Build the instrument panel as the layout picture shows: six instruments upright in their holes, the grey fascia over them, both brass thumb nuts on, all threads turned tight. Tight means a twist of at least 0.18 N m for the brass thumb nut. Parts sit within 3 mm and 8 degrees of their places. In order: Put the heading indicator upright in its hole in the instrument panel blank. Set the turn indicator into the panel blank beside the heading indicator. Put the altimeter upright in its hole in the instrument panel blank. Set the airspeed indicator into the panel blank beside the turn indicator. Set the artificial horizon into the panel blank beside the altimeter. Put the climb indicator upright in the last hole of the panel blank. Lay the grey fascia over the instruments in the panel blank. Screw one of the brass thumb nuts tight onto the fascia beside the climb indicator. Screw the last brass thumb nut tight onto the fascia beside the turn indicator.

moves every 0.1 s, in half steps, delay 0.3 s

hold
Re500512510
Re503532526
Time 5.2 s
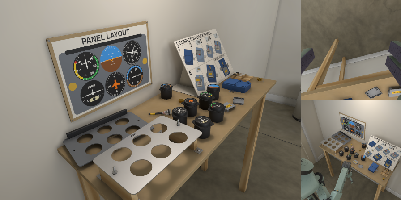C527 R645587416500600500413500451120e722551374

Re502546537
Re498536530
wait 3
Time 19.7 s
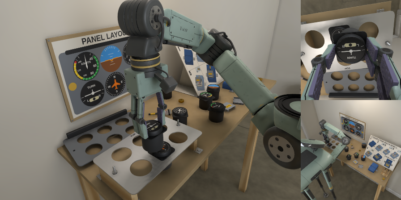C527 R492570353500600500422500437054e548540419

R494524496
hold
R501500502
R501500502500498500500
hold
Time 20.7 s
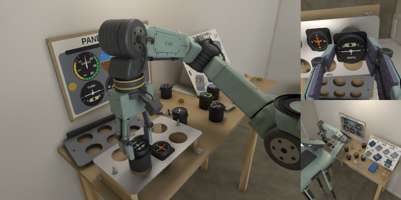C527 R486577346500600500426500433054e537544414

R501556502
R500552500
R500536500
hold
hold
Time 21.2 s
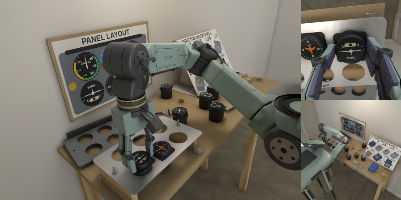C527 R486589346500600500425501434054e537548417

hold
R500502500500500500511
hold
hold
hold
R500494500
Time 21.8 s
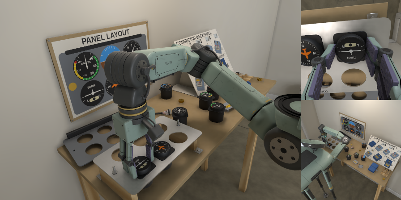C527 R486592346500600500425500434056e536551418

R501470502
R503448507
R514452531
R527472558
R543488591
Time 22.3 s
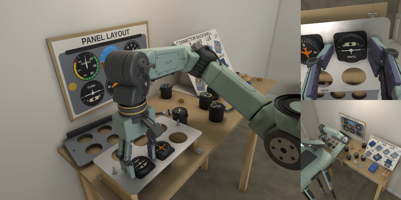C527 R486588346500600500425500434065e537548417

R552496615
R560500629e607536567
R562500633e627516555
R560500629e635502536
R561500631e636500523
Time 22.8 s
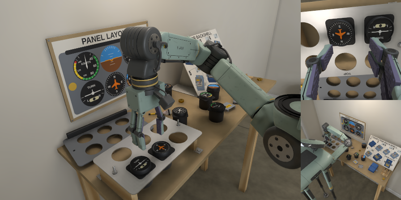C527 R494582364500600500425500434065e551552428

R560500629e630496508
R559502627e621498501
R552510608e602494491
R543522591e579504492
R525542557e546522501
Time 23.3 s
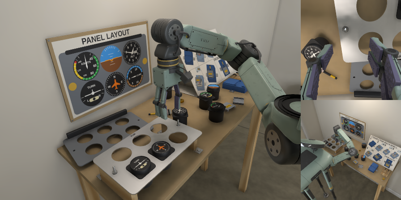C527 R512582402500600500425500434065e591555437

R512556530e525534509
R504542509e511522506
R501516502500500500500
hold
hold
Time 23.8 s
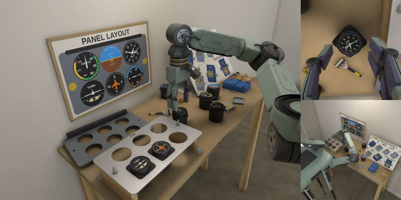C527 R520592419500600500425500434065e604559437

R500516500e509488494
R499530498e517480489
R499526498e513482490
Re506496498
R500500500
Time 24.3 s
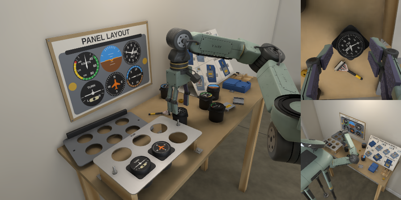C527 R520593419500600500425500434065e604559437

hold
hold
hold
R500500500500500500482
hold
hold
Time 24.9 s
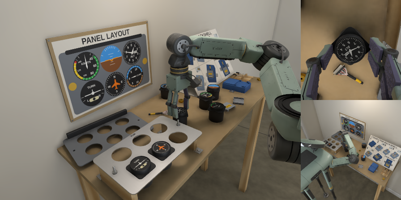C527 R520597419500600500425500434065e606557436

hold
R500500500
hold
hold
R500500500500500500490
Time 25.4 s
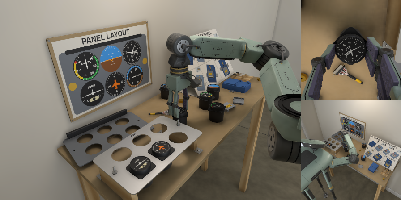C527 R520597419500600500425500434054e606557436

R500482500
R500452500
R496422495500504500500
R490396487500510500500
R475396465500522500500e466426468
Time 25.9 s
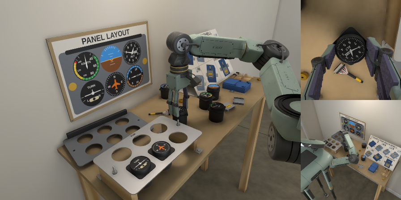C527 R520592419500600500425500434054e605555435

R456416438502540499500e446428468
R441452418502554499500e419462487
R432478406500564500500e404486497
R436496409498562501500e404500502
R445506421501554502500e413510503
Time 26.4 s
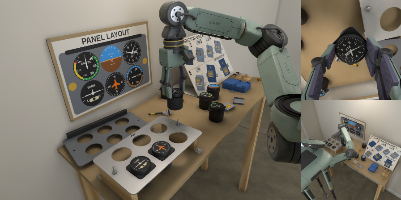C527 R513571409500600500412501452054e598542429

R461522447501536502500e435524509
R480540471498520501500e463534515
R491538488498510501500
R497520497
hold
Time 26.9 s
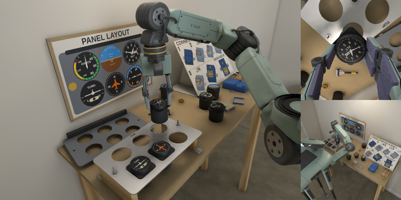C527 R499574389500600500400500496054e573544430

hold
hold
hold
R500512500
R501528502500498500500
R501546502
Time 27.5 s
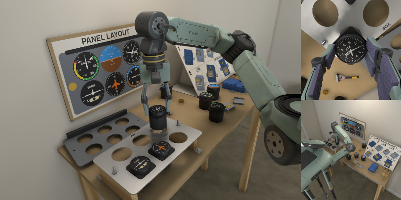C527 R499577389500600500400500497054e573545431

R500556500
R500556500
R500544500
R500524500
R500508500
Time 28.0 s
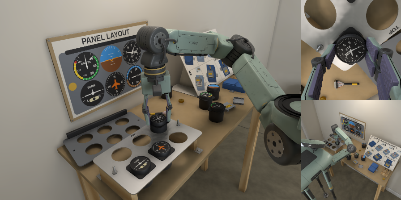C527 R499589389500600500400500496054e573550434

hold
hold
R500502500500500500511
hold
hold
hold
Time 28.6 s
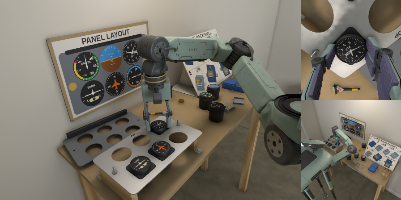C527 R499592389500600500400500497054e574552435

hold
hold
R500484500
R503456501
R514448514
R532464537
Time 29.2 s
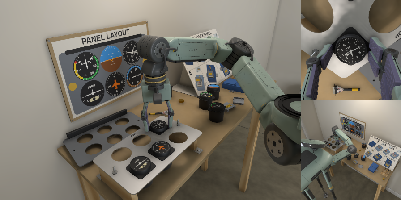C527 R499592389500600500400500497065e574552435

R555482566
R576492588
R589498600e620518504
R594500605e629506489
R598500610e631496473
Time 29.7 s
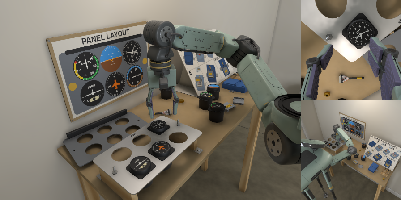C527 R505583397500600500400500496065e581551435

R594500607e618496466
R594502607e605498462
R597500608e591498459
R590506602e577498461
R576514588e556510473
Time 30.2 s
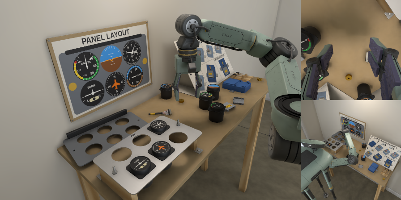C527 R532583427499600500400499497065e619554430

R552532561e539510480
R529552534e529502482
R512550514e519500488
R501524504e509500494
R500506500
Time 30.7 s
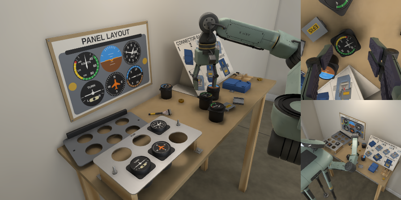C527 R551586448499600500400499497065e632556424

hold
hold
R500518500
R501532502
R501526502
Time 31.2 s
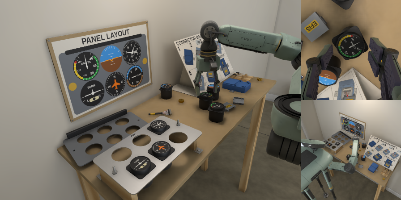C527 R553592450500600500400500497065e635556422

hold
hold
hold
R500500500500500500482
hold
hold
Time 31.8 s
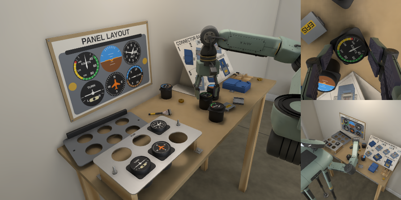C527 R553597450500600500400500497065e636558422

hold
hold
hold
hold
R500500500500500500490
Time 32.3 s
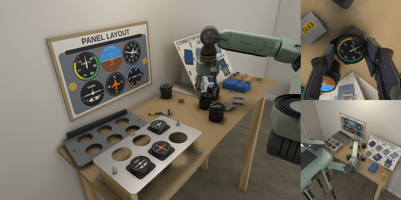C527 R553597450500600500400500497054e636558422

R500480500
R500446500
R493410492500504500500
R479384480500510500500e459458506
R459396456500518500500e447470517
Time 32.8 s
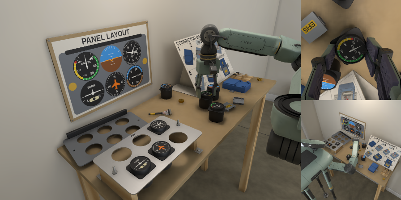C527 R553592450500600500400500497054e635556422

R435428429500528500500e436476523
R418462408500538500500e432470519
R410486398500542500500e430466513
R404496394500544500500e421472517
R404500394498544501500e414468511
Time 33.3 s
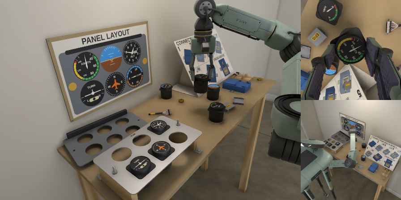C527 R540570436500600501401500517054e621547425

R403502392498544501500e404472508
R405502396499544503500e391488513
R403500392501546502500e377500515
R402500395499546503500e366506509
R403500392498544501500e360506496
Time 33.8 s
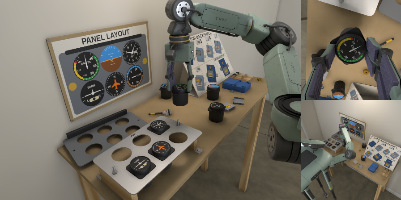C527 R515570408500600501416500554054e597539428

R404500394498544501500e363506480
R404502394501544502500e366504465
R404502394501544502500e369504453
R411502402501542502500e382508448
R421506415499536503500e399512448
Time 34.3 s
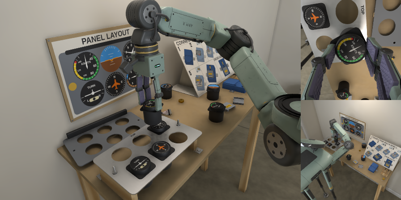C527 R489570380501600500444500583054e560540425

R443520439499526503500e436510463
R467540466499516503500
R483542485501508502500
hold
R498504501
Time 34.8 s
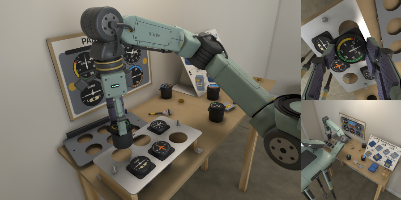C527 R473572361500600500469500595054e539542414

hold
hold
R500514500
R502530499
R502548499
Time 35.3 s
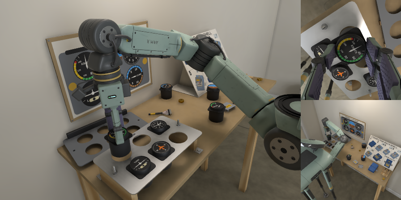C527 R471577360500600500471499596054e538543414

R501556502
R501556502
R500544500
R500526500
hold
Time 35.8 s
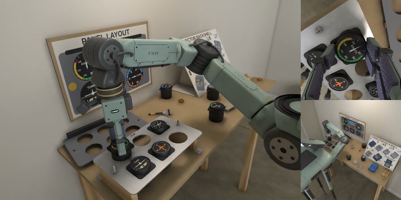C527 R471588360500600501470499596054e538547417

R500502500500500500500
hold
R500504500500500500511
hold
hold
hold
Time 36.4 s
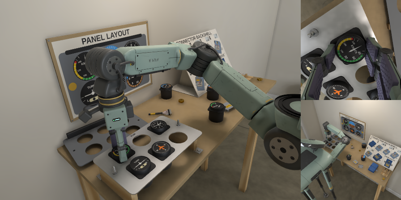C527 R471592360500600500471500596054e538549418

R502496499
R502472499
R504448505
R517450521
R536468542
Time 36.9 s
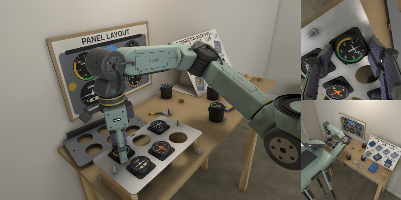C527 R472590360500600500471500596065e538548418

R558486569
R574496589
R582500598
R589500604e605534557
R590500606
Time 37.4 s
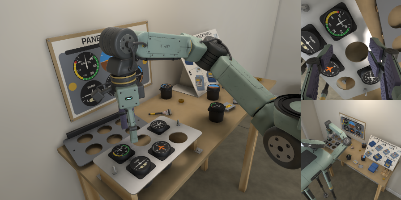C527 R483583373499600500471500596065e552547426

R590500606e620520532
R588502603e624506515
R589500604e631500504
R589500604e625502495
R589500604e619500485
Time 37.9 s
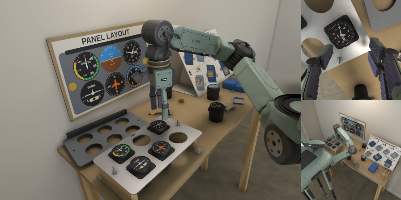C527 R504583398499600500471500596065e576554436

R587500603e609500476
R587500605e604490465
R587500603e589500469
R586500601e575500468
R587502605e566498467
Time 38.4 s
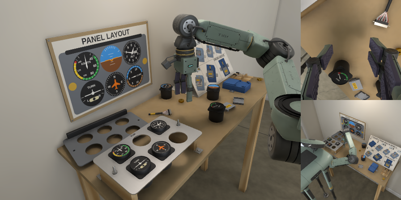C527 R530583428499600500471500596065e614554432

R587500603e553500470
R587500603e546490469
R583502600e533494476
R571510586e523508488
R555526568
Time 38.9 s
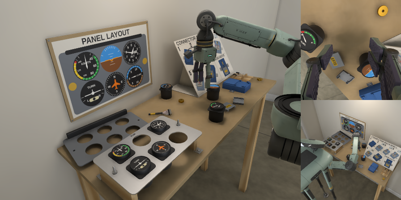C527 R553583456499600500471500596065e631554424

R534544542
R516552519
R503536507
R499514503500500500500
hold
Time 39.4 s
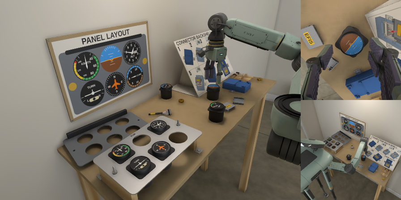C527 R566589470500600500471500596065e636558422

hold
R499518498e505490491
R501532497e509484486
R504526499e508488488
hold
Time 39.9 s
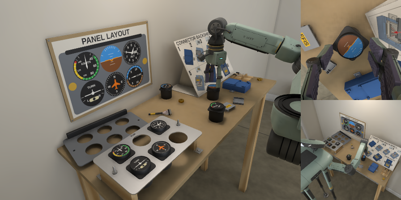C527 R566593471500600500471500596065e637560423

hold
hold
R500500500500500500482
hold
hold
hold
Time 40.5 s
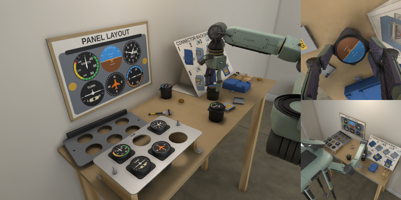C527 R566597471500600500471500596064e638558420

hold
hold
hold
R500500500500500500490
R500482500
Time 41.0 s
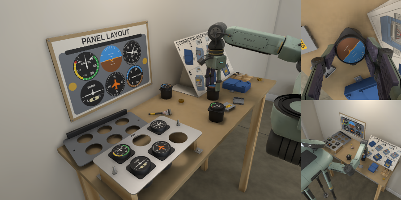C527 R566597471500600500471500596054e638558420

R500450500
R495414493500498500500e478466500
R484392483500494500500e469472508
R465396462500486500500e463480515
R444420436500478500500e462484517
